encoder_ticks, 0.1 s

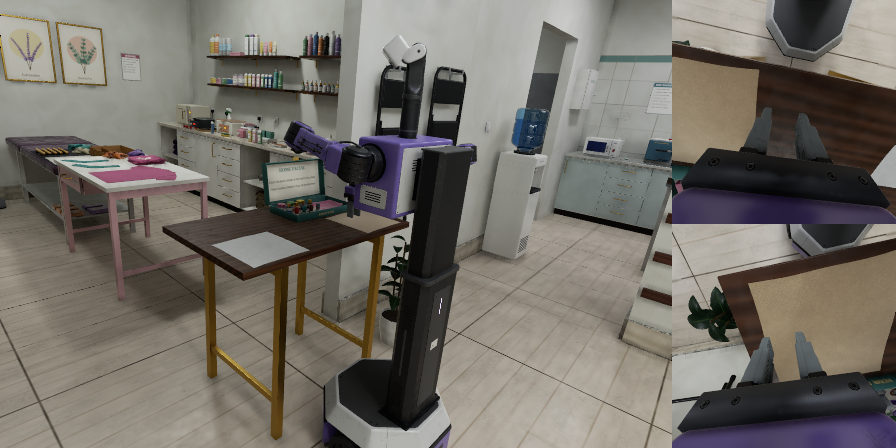R joints 115 94 53 129 -71 -95 65, 368 -360 89, 2 2 -100, 0 100 2, 33. L joints 102 0 70 104 -59 -80 123, 330 -92 87, 0 0 -100, 0 100 0, 35. Torso joints 772. Base. Camera -735 1213 579, 63 -71 -31, -73 -68 7
3354,3119,2648,3520,1245,963,2793,33,3210,2049,2841,3229,1372,1133,3447,35,772,0,0,2048

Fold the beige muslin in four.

3338,3235,2652,3588,1215,904,2785,33,3185,1935,2854,3124,1384,1126,3463,35,772,0,0,2048
